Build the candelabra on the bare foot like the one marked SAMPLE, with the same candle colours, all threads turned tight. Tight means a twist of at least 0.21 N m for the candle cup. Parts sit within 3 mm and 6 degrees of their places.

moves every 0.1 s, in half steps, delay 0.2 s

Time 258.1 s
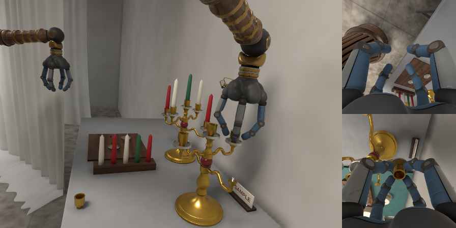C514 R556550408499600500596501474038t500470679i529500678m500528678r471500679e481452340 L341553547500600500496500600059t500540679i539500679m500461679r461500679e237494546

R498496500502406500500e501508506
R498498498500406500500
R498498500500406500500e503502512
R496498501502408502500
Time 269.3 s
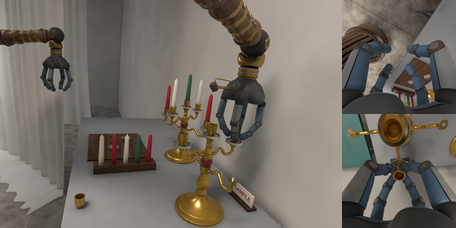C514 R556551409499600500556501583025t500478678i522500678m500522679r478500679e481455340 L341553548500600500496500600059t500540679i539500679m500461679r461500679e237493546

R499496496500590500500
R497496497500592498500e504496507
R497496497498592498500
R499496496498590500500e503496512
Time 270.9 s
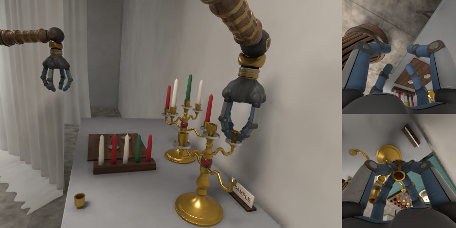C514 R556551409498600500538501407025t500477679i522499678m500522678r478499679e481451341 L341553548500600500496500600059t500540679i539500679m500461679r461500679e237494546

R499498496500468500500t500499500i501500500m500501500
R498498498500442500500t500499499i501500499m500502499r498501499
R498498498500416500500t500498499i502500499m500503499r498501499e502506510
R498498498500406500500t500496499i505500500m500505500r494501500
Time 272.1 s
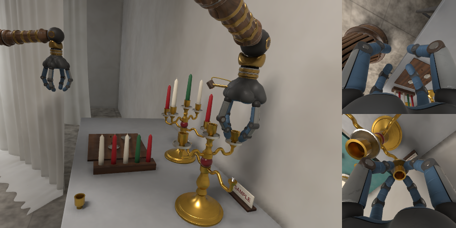C514 R556551409499600500589501545039t500470679i529500679m500529679r471500679e481454340 L341553548500600500496500600059t500540679i539500679m500461679r461500679e237494546

R496498499502406500500e504506507
R498496498502406500500
R498496500502406500500e502500508
R498498500500408500500
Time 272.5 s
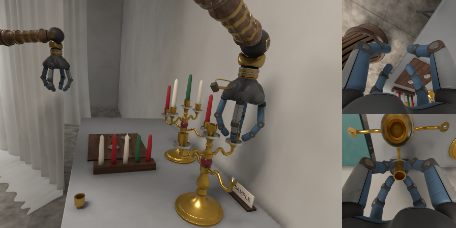C514 R556551409499600500536500593039t500470679i529500679m500529679r471500679e481455340 L341553547500600500496500600059t500540679i539500679m500461679r461500679e237494546

R496496501500406500500
R496498501502406500500e501506506
R498498498502406500500
R498498498502406500500e502502508
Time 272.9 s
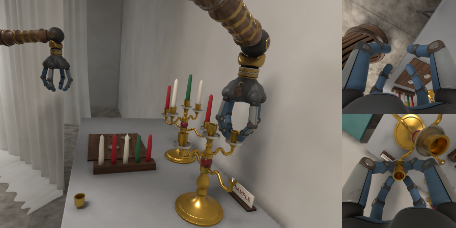C514 R556551409498600500465499594039t500470679i529500679m500529679r471500679e481456341 L341553548500600500496500600059t500540679i539500679m500461679r461500679e237494546

R498498498502406500500
R498498498500406500500
R496498501500406500500e500502508
R496498501502406500500
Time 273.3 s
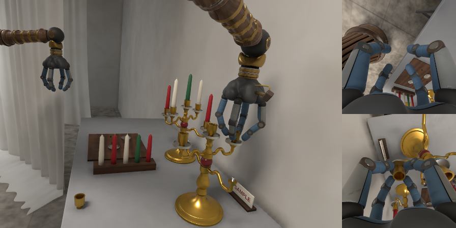C514 R556551409498600500411498546039t500470679i529500679m500529679r471500679e481456340 L341553548500600500496500600059t500540679i539500679m500461679r461500679e237494546

R498498500502408500500e499502504
R496498499502410500500
R496496501502438500500
R498498498
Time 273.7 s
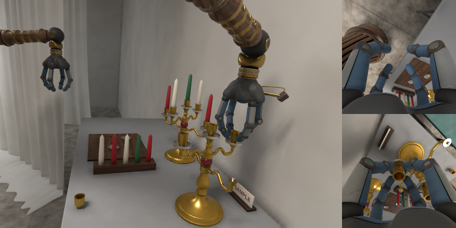C514 R556551409498600500403498476039t500470679i529500679m500529679r471500679e481456341 L341553548500600500496500600059t500540679i539500679m500461679r461500679e237494546

hold
R498498500500500500500
hold
hold
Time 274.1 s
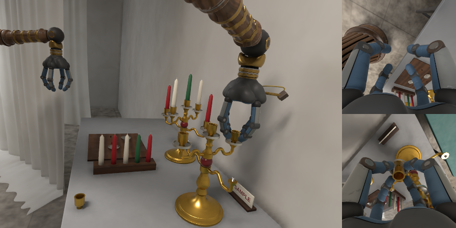C514 R556551409498600500409498458039t500470679i529500679m500529679r471500679e481457340 L341553548500600500496500600059t500540679i539500679m500461679r461500679e237494546

R498496498500502498500t500501500i499500500m500498500r502500500
R498496498500506498500t500504500i496500500m500495500r505500500
R498498498500510500500t500504500i496500500m500495500r505500500
R498498498500518500500t500504500i496500500m500495500r506500500e502496508
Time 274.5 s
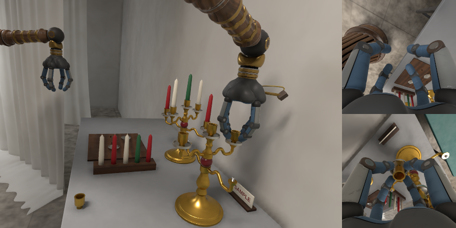C514 R556551409499600500409499459037t500471679i529500679m500528679r472500679e481457340 L341553548500600500496500600059t500540679i539500679m500461679r461500679e237494546

R498498498500546500500t500504500i495500500m500494500r506500500
R498496498500578500500t500504500m500494499r501500499e504498509
R498498498498592500500t500499500i495500500m500499499
R498498498498594500500t500504498i494500497m500491496r510500496e502500510
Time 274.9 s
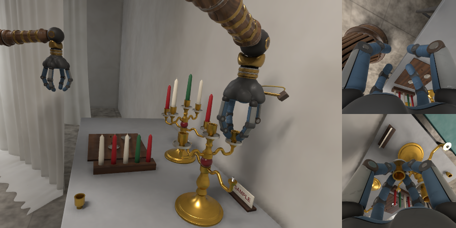C514 R556551409498600500401499486028t500476679i524500679m500523680r476500680e481456340 L341553548500600500496500600059t500540679i539500679m500461679r461500679e237494546

R498498498498594500500t500510495i487500493m499483491r519500492
R498498498498594498500t500515492i480501487m499476486r525499487e502500508
R500498498498594498500
R499496496500594500500i480501488m498477487e504498509
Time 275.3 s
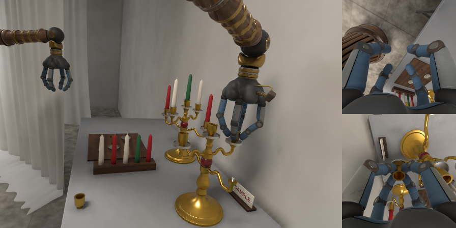C514 R556551409498600500417499555025t500478678i522499679m501522679r478501679e481456340 L341553548500600500496500600059t500540679i539500679m500461679r461500679e237494546

R499496496500596500500m497477487
R499496496498596500500e502496510
R499496496498594500500
R499496496498594500500
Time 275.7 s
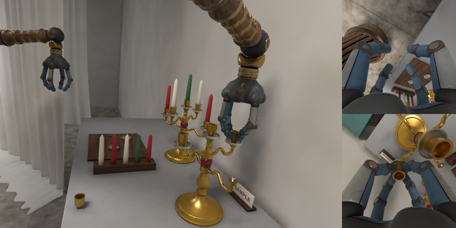C514 R556551409499600500475499597024t500478678i522499678m501521679r478501679e481456340 L341553548500600500496500600059t500540679i539500679m500461679r461500679e237494546

R499496496498594500500e502496510
R499496496498594500500
R499496496498594500500
R499496496498594500500e502500510
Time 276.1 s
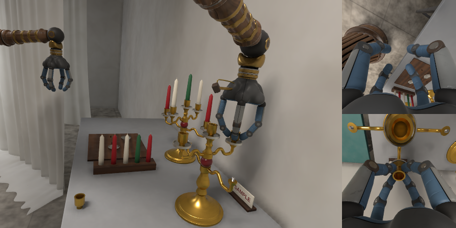C514 R556551409499600500546500589024t500478678i522499678m501521679r479500679e481455340 L341553548500600500496500600059t500540679i539500679m500461679r461500679e237494546

R497496497498594500500
R497496497498594500500e502494510
R499496496500596500500i480502488m496478487
R497496497500596500500e501498506
